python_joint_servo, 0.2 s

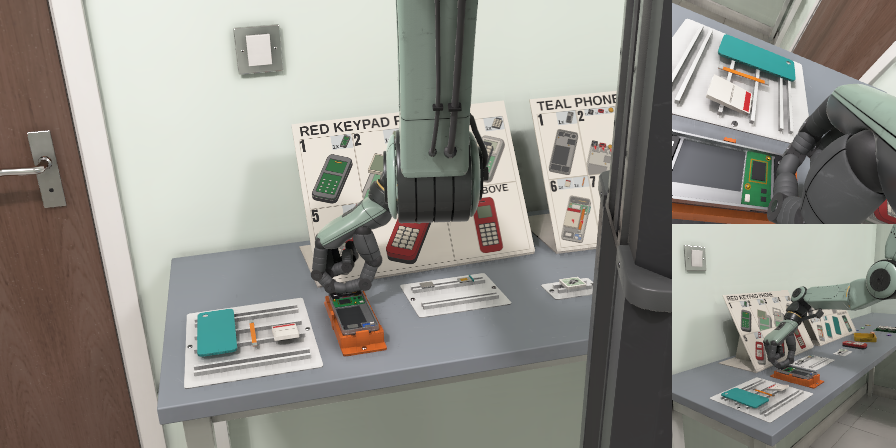R joints 79 15 70 38 -89 -84, 290 -404 827, -1 14 -99, 99 11 0, 0, tips 22 49 128, 26 61 129, 9 54 76, -14 52 68. Torso joints 789. Base. Camera 8 562 1350, 27 -89 -37, -96 -26 -6
arm.servo_j([1.376, 0.262, 1.214, 0.658, -1.555, -1.474])
arm.gripper.move(0.000)
arm.move_thumb(0.022, 0.049, 0.128)
arm.move_index(0.026, 0.061, 0.129)
arm.move_middle(0.009, 0.054, 0.076)
arm.move_ring(-0.014, 0.052, 0.068)
torso.move(0.789)
base.move(0.000, 0.000, 0.000)

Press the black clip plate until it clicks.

arm.servo_j([1.380, 0.247, 1.266, 0.660, -1.569, -1.434])
arm.move_thumb(0.023, 0.041, 0.128)
arm.move_index(0.025, 0.072, 0.129)
arm.move_middle(0.008, 0.053, 0.085)
arm.move_ring(-0.013, 0.049, 0.076)
